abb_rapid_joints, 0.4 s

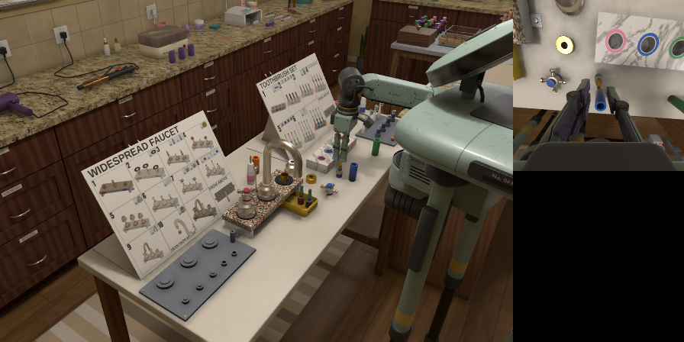R joints 85 104 -61 127 -61 103 -151, 537 -97 955, 0 0 -100, 34 -94 0, 28. Torso joints 580. Base. Camera -210 918 1664, 64 -55 -54, -65 -76 0
MoveAbsJ [84.9,104.3,-61.2,127.2,-60.6,102.8,-150.5], vmax, fine, tool0;
g_MoveTo 28.3;
Set_torso [579.5];
Set_base [0.0,0.0,0.0];

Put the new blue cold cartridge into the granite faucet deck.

MoveAbsJ [85.1,101.1,-66.0,130.7,-65.6,100.2,-149.7], vmax, fine, tool0;
